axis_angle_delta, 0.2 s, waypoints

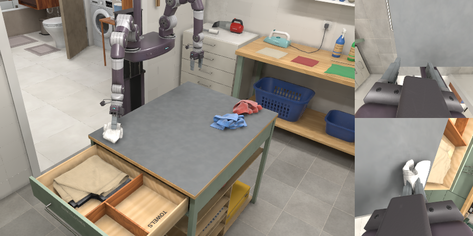R 311 -587 891, 28 -45 -85, 45 -72 53, 11. L 316 211 1023, 1 0 -100, -18 -98 0, 69. Base. Camera 1504 -1593 1911, -51 68 -52, 79 62 4

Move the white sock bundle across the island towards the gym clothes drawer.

right position: -0.7 1.1 -0.6; rotation: -0.75 -0.66 0.03 1.9; gripper: 0.6
left position: 0.0 0.0 0.0
base: 0.0 0.0 0.0
